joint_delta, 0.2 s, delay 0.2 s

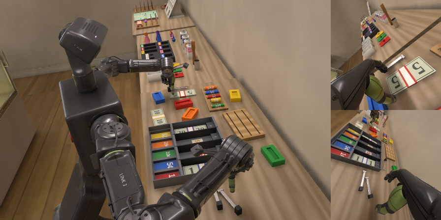R joints 82 97 -79 121 110 -59 -31, 353 -342 183, 0 0 -100, 63 78 0, 77, tips 15 1 124, 24 92 126, 6 93 125, -10 41 66, -22 39 59. L joints 58 66 -66 85 41 -84 94, 499 526 54, 0 -1 -100, -30 -95 1, 78, tips 15 0 124, 24 -93 125, 6 -93 126, -10 -41 66, -21 -39 60. Torso joints 454. Base. Camera -1 -879 847, 25 81 -53, 92 -37 -12

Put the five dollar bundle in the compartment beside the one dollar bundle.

R500500500500500500500499t500500500i500500500m500500500r500500500l500500499 L462480491471479543524499t500500500i500500500m500500500r500500500l500500500
